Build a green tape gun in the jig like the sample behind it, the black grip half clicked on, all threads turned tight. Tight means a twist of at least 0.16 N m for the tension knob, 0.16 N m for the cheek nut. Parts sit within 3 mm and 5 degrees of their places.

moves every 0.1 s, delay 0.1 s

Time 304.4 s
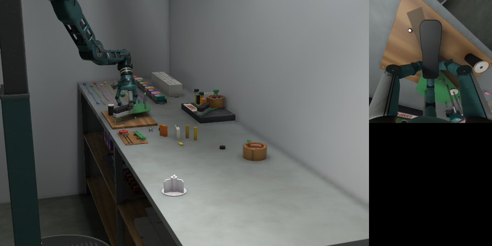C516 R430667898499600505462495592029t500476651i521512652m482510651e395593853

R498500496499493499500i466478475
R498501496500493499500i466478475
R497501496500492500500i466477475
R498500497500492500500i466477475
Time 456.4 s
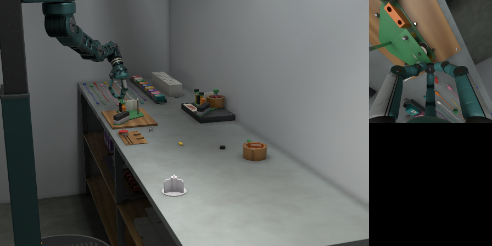C516 R416662936501600500437501578019t500482652i515509652m485509652e391593886

hold
hold
Ri491495496
R500500498t500504498i496498498m505497498
R500499497501497501500t500499500i501500500m499500500
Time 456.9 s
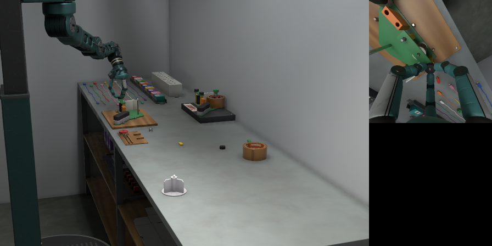C516 R416662936500600500437500578019t500482652i515509652m485509652e391593886

R500499498501483501500
R501499498500466500500t500498500i501501500m499501500
R501500499500452500500t500498500i502501500m499501500
R501500500500445500500
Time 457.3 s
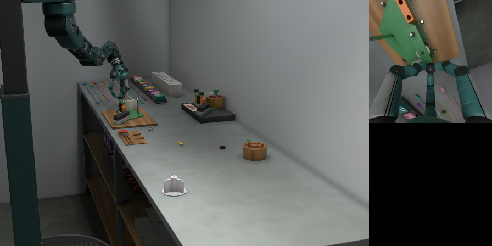C516 R416662936499600500411499545024t500479652i517510652m482510653e388607879

R500500501500441499500
R499500501501441499500
R499500500501441500500
R500500500500442500500
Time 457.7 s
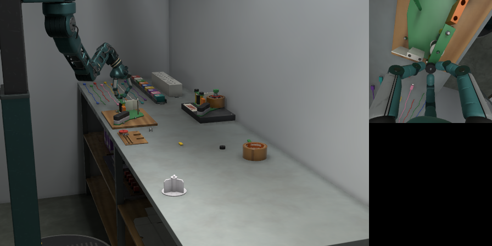C516 R416662936499600500407499463026t500479652i518511652m482510653e387621867

R500500499500445499500
R500501499501452499500t500499500i501500500m499501500
R501502499501470500500
R500503499
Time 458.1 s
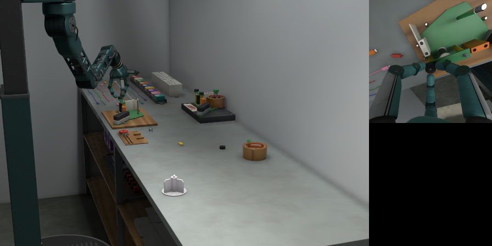C516 R416662936500600500449500414027t500478652i519511652m481511653e389626861

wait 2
R500500500
hold
Rt500502500i498499500m503498499
Rt500504500i496498500m505497499
